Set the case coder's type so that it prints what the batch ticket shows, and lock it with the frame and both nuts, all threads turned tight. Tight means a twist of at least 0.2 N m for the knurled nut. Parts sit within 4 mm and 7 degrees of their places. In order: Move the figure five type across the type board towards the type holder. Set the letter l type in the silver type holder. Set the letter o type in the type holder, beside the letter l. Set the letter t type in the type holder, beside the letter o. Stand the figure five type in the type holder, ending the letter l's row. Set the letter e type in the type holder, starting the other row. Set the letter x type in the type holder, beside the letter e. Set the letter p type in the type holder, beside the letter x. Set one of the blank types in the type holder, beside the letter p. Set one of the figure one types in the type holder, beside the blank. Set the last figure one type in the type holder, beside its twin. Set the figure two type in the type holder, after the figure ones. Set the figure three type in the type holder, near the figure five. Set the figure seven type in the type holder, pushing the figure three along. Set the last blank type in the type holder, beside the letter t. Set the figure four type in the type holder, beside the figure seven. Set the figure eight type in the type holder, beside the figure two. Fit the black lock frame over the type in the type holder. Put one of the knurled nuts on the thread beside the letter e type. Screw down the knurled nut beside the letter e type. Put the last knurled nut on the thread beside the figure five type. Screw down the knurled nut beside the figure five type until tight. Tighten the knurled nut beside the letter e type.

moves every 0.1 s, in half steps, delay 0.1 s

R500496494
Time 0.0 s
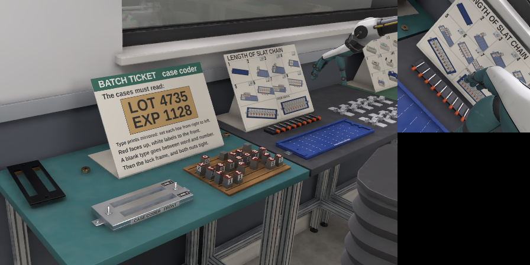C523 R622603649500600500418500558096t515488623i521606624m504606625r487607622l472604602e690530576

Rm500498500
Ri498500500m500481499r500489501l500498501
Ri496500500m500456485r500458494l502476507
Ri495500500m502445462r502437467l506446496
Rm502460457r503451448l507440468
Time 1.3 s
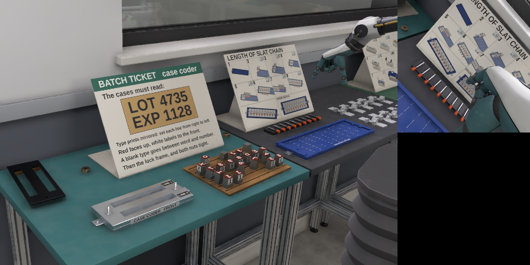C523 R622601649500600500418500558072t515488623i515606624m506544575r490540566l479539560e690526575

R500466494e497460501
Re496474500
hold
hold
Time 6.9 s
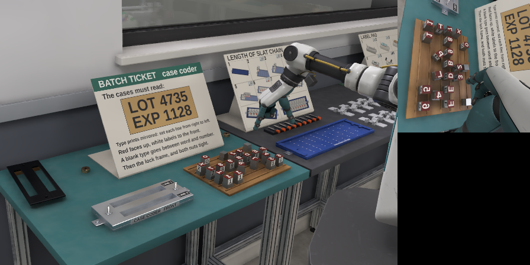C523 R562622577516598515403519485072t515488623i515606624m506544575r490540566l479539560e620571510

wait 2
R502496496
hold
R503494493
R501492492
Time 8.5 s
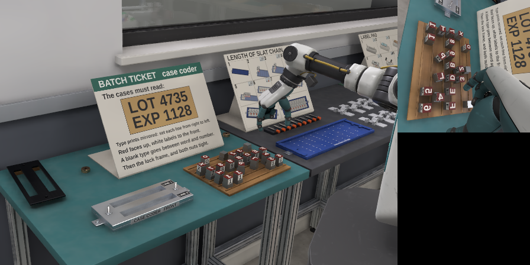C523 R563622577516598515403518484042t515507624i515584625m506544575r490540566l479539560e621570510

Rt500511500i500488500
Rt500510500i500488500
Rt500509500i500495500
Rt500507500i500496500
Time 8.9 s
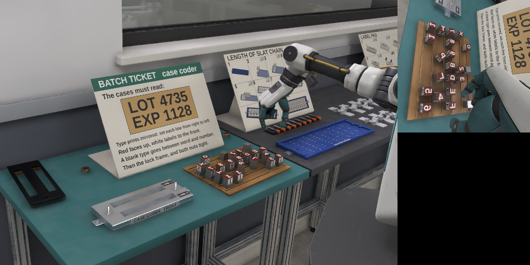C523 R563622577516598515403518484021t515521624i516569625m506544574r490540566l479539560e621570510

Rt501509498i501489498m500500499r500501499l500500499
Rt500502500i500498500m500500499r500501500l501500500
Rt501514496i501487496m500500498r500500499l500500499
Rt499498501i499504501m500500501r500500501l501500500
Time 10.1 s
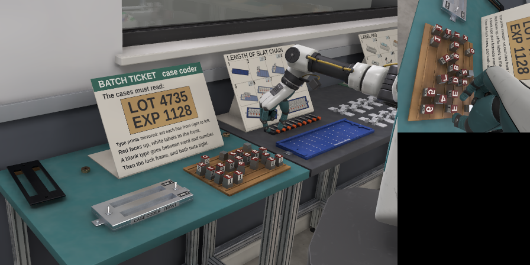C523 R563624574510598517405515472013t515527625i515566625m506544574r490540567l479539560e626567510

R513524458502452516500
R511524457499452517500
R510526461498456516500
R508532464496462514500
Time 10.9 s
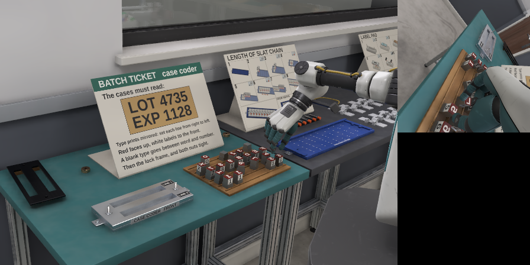C523 R565637563486598515427500432013t515527625i515566625m506544574r490540567l479539560e626571508

hold
hold
hold
R504494502
R507494505
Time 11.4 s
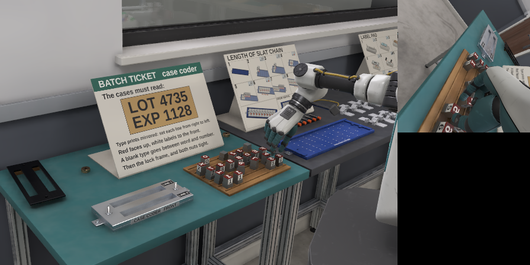C523 R565637564486598515427500432013t515527625i515566625m506544574r490540567l479539560e626571508

R505494504
hold
hold
hold
R491500496500502500500
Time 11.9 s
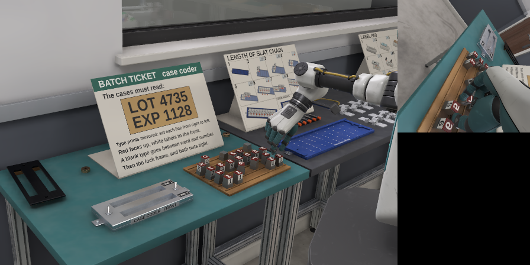C523 R566637565486598515427500432013t515527625i515566625m506544574r490540567l479539560e625571508

R480502496
R479514498
R487522501
R495526502
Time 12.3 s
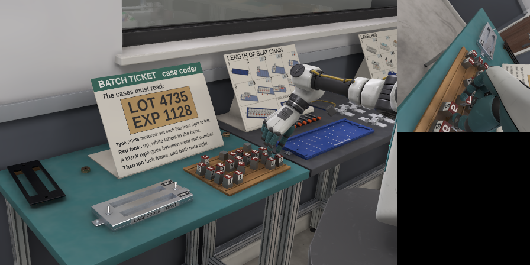C523 R563640565486598515426500433013t515527625i515566625m506544574r490540567l479539560e621576507

R496522500
R496518498
R497512497
R499506497
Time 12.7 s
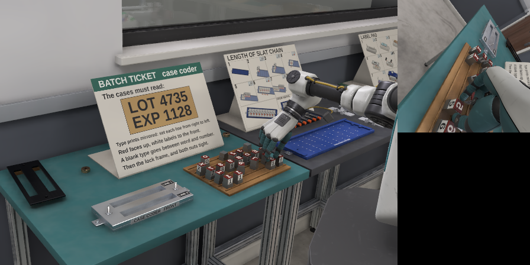C523 R562644565486598515426500433013t515527625i515566625m506544574r490540567l479539560e617579507

R501502498
hold
hold
hold
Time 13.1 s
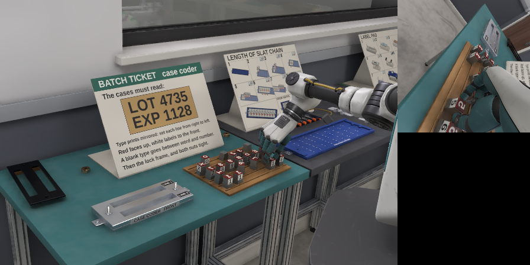C523 R562645566486598515426500433013t515527625i515566625m506544574r490540567l479539560e616579506

Rt500506500i500495500
hold
Rt500506500i500495500
Rt500503499i500496499r500500499
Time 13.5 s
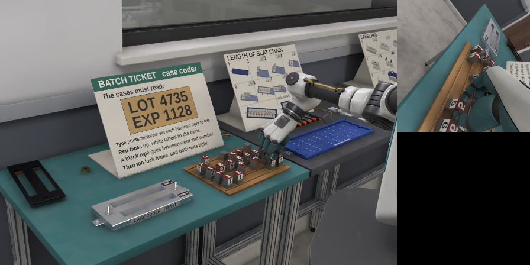C523 R562645566486598515426500433008t515531625i515563626m506544574r490540567l479539560e616579506

Rt501510496i502489496m500500498r500500497l500500498
Rt502517494i503482493m500500497l501500497
R500492496t502520493i503481493m500500497r500500497
R500470496m500500497r500500497l501501497
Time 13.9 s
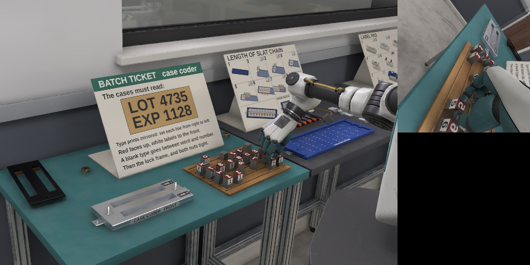C523 R562645566486598515426500433006t515532624i515561625m506544572r490540564l479539557e616579506

R498446495502502501500m500500497r500500497
R484428487m500500497r500500497l500500498
R462426471m500500497r500500497l500500498
R433444453501500503500
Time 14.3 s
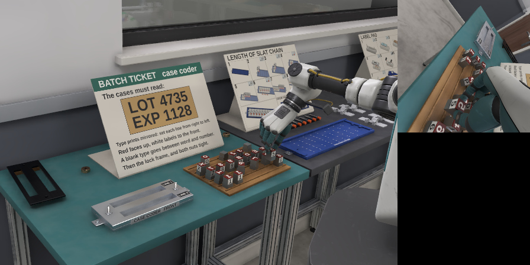C523 R559634564486598516425500433006t515532624i515561625m506544568r491540560l479540555e623573508

R412468442503500503500m500500497r500501497l500501498
R400486434
R395492435503500503500m500500497l500501498
R393494434503502503500m500500497r499501499
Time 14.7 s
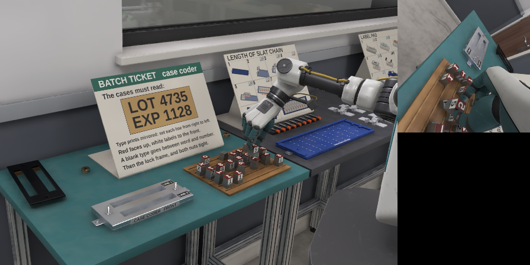C523 R541630552485597518425500433006t515532624i515561625m506544565r491541557l479541552e619579506

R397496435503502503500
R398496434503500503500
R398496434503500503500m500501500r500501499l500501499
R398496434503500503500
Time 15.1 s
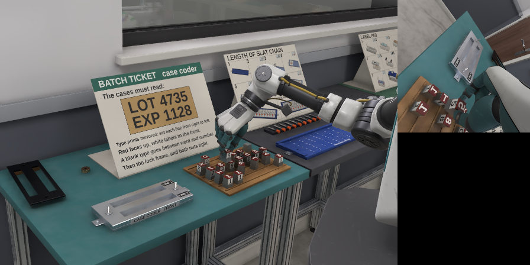C523 R520630540483597519425500434006t515532624i515561625m507544563r490542556l478541551e605592499

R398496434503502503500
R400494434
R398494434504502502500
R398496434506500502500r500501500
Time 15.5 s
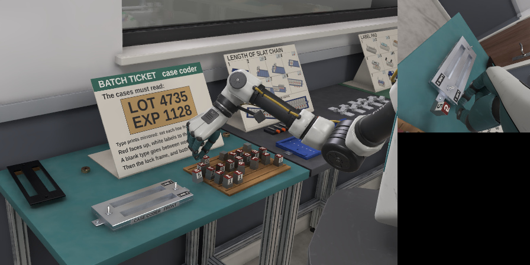C523 R500629528481596521424500435000t515542621i517552622m507545563r490543556l478542551e585601488

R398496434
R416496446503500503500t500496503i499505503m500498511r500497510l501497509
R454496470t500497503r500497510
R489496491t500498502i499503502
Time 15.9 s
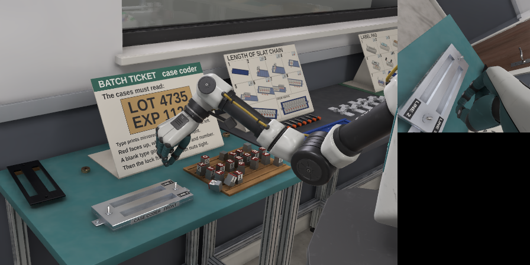C523 R484630518480595523424500435000t515539623i516555625m507543571r490540564l479539558e570603478

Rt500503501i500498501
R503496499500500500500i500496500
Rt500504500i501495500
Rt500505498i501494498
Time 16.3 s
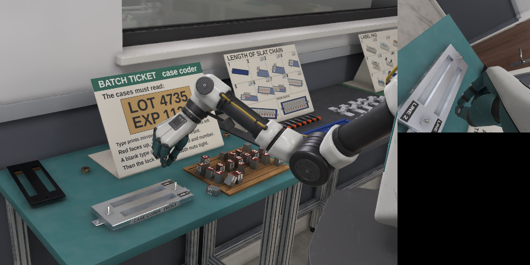C523 R484630518480595523424500435000t515541625i516554626m507543574r490540566l479539560e569602478

Rt501512496i502488496m500500498r500500498l500500498
R512494507501502498500t501508497i501492497
R528490520500506494500t501497499i500503499m500501500r500500499l500500499
R548486540498510488500t500486500i499512500m500500502r500500502l500500501
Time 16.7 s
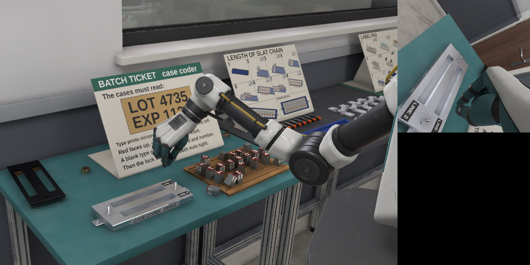C523 R486629520482596523423501436000t515541624i516553625m507543572r490540564l479539558e571602479

R561484551497514486500t500485500i499514500l500500502
R567484558497516486500t500489501
R567484558497516486500
R559490551497514486500
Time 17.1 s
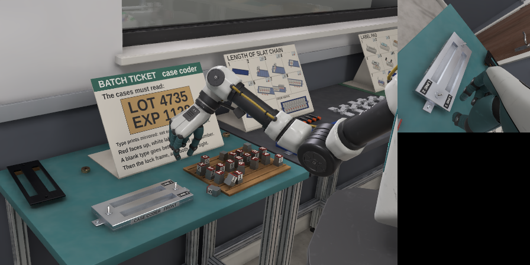C523 R498627531493597522418507444013t515527624i516566625m507543574r490540566l478539560e577599487

R550498542496512488500
R534502527497508492500
hold
R504496500501502498500
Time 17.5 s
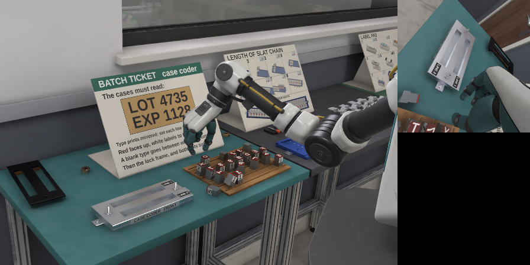C523 R506627538500598520415511448013t515527625i516567625m507543574r490540566l478539560e581597491

hold
hold
B500499501
B498495505
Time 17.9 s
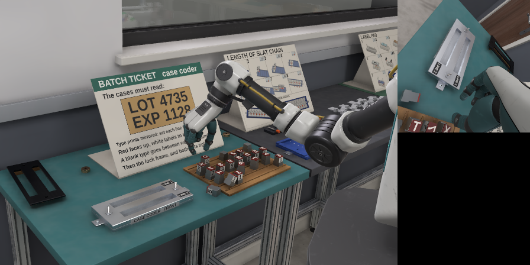C523 R506627538501598521415512449013t515527625i516567625m507543574r490540566l478539560e581597491

B494488512
B491481519
B489474526
R504498500 B486468531
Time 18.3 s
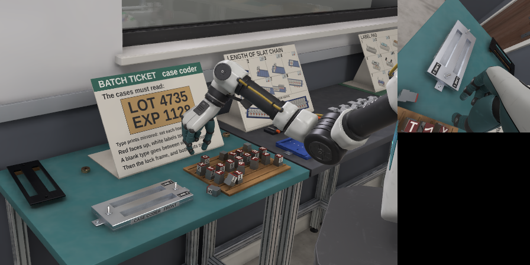C523 R504627538500598521418512444013t515527625i516567625m507543574r490540566l478539560e582596496

B484465535
B484462538
B484462538
B484463537
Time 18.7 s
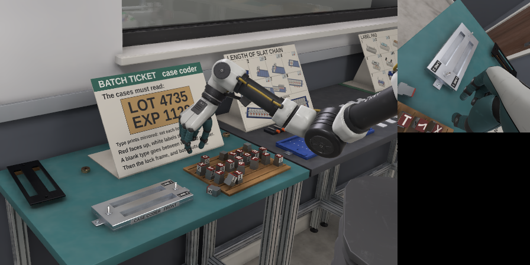C523 R502627541497598521424512436013t515527625i516567625m507543574r490540566l478539560e583597506

B485466534
B488470530
B490476523
B492483517
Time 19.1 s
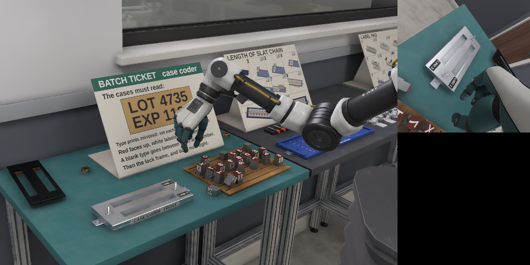C523 R499627542496598521430512430013t515527625i516567625m507543574r490540566l478539560e583597515

B496491510
hold
hold
hold
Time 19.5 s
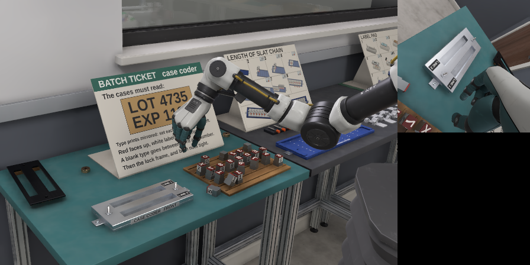C523 R498627541495598521431512428013t515527625i516567625m507543574r490540566l478539560e582597516

hold
hold
hold
hold
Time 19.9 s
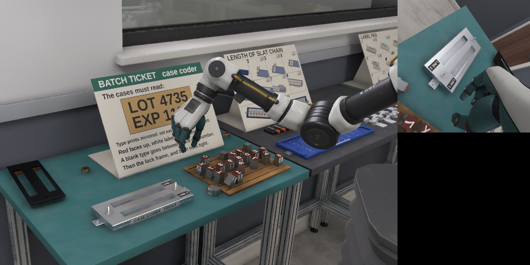C523 R498627542495598521431512428013t515527625i516567625m507543574r490540566l478539560e583597516

hold
hold
R521498507498498499500
R544500518496494498500
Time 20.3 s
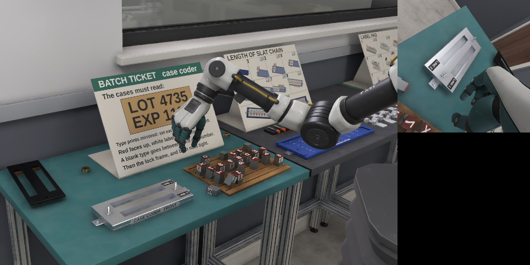C523 R499627542495598520432512428013t515527625i516567625m507543574r490540566l478539560e583597517

R569504531492492499500
R582504536490490498500
R595508542488488497500
R599508543488488497500
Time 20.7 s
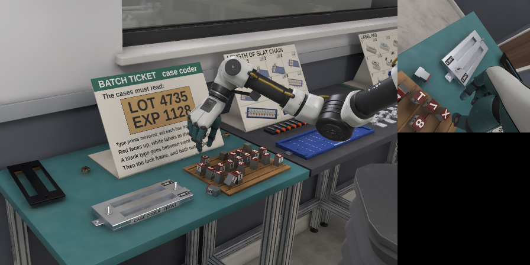C523 R514629549496599514436508423013t515527625i516567625m507543574r490540566l478539560e599593528

R603508545489486495500
R603506545489486495500
R597508543489488495500
R593512543489488495500
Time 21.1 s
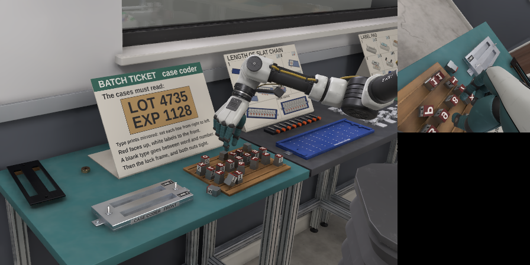C523 R533631558497600507444504417013t515527625i516567625m507543574r490540566l478539560e616581540

R582516536489490495500
R568520530491490496500
R546528519
R527532509496496498500
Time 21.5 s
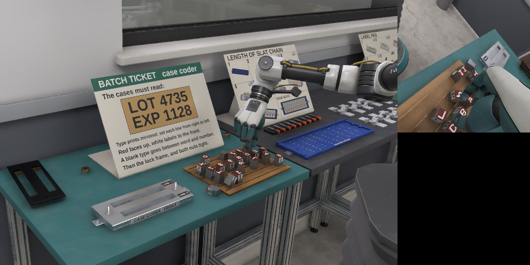C523 R547636564499600501449500414013t515527625i516567625m507543574r490540566l478539560e622574543

R513522501
hold
hold
hold
R503500497501500498500
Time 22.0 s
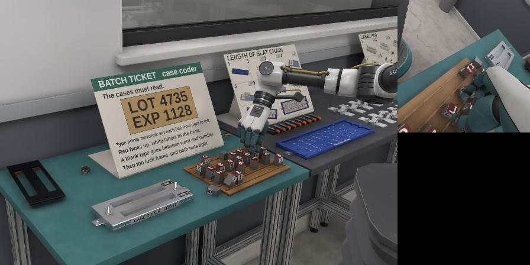C523 R548639565500600500450500414013t515527625i516567625m507543574r490540566l478539560e622576542

R504504500
R504508500
R503512499
R502516496
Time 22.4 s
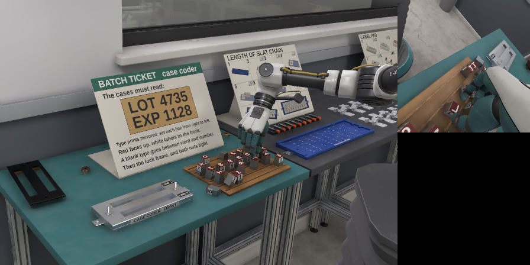C523 R549641565500600500450500414013t515527625i516567625m507543574r490540566l478539560e621577542

R502518496
R500518496
R501514498
hold
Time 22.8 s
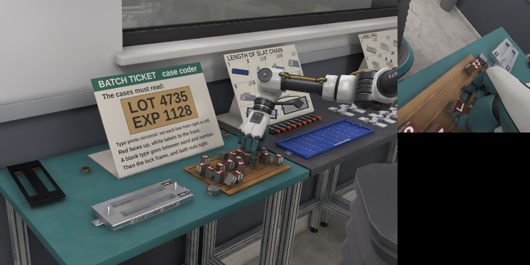C523 R549645565500600500450500414013t515527625i516567625m507543574r490540566l478539560e620580540

R501502498
hold
hold
hold
